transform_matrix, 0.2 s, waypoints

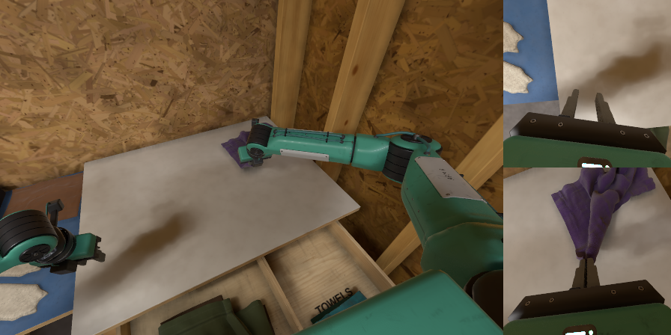R 734 -249 213, 50 -5 -86, -8 -100 1, 3. L 515 265 222, 25 -4 -97, -14 -99 0, 33. Base. Head -20 43. Camera 133 -28 785, 68 -25 -69, -34 -94 0
right matrix: 0.860 -0.080 0.503 0.734 -0.063 -0.997 -0.051 -0.249 0.506 0.013 -0.863 0.213; gripper: 0.003
left matrix: 0.958 -0.142 0.248 0.515 -0.137 -0.990 -0.038 0.265 0.251 0.002 -0.968 0.222; gripper: 0.033
base: 0.000 0.000 0.000
head: -0.352 0.752

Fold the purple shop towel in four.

right matrix: 0.862 -0.054 0.504 0.723 -0.040 -0.998 -0.038 -0.231 0.505 0.013 -0.863 0.213; gripper: 0.006
left matrix: 0.958 -0.142 0.248 0.515 -0.137 -0.990 -0.038 0.265 0.251 0.003 -0.968 0.222
